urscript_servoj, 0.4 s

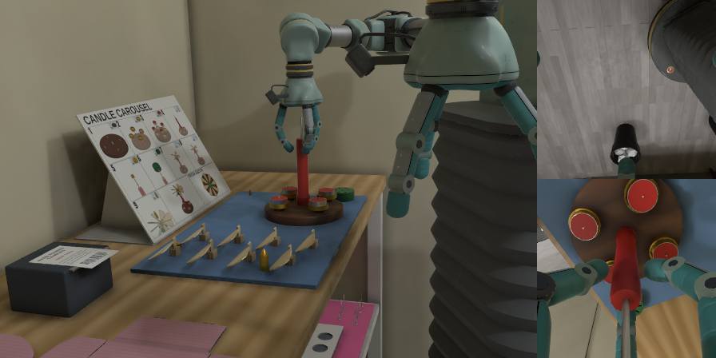R joints 60 88 -58 119 -127 112 -103, 340 -465 166, 0 0 -100, 14 -99 0, 34, tips 0 -26 147, 22 12 147, -21 12 146. L joints 92 64 -72 132 -123 131 -67, 347 289 255, 0 0 -100, 0 -100 0, 142, tips 0 82 147, 71 -41 147, -71 -41 147. Torso joints 427. Base. Camera 590 781 389, -13 -96 -23, -99 15 -4
servoj([1.0394, 1.5296, -1.0139, 2.0757, -2.2189, 1.9562, -1.8063]) # right
rq_move(193) # right
set_thumb([0.000, -0.026, 0.147]) # right
set_index([0.022, 0.012, 0.147]) # right
set_middle([-0.021, 0.012, 0.146]) # right
servoj([1.6051, 1.1142, -1.2525, 2.3069, -2.1522, 2.2866, -1.1763]) # left
rq_move(0) # left
set_thumb([0.000, 0.082, 0.147]) # left
set_index([0.071, -0.041, 0.147]) # left
set_middle([-0.071, -0.041, 0.147]) # left
set_torso([0.427])
set_base([0.000, 0.000, 0.0000])

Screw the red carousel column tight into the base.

servoj([1.0401, 1.5293, -1.0156, 2.0758, -2.2183, 1.9551, -2.0670]) # right
set_base([0.000, 0.000, 0.0003])
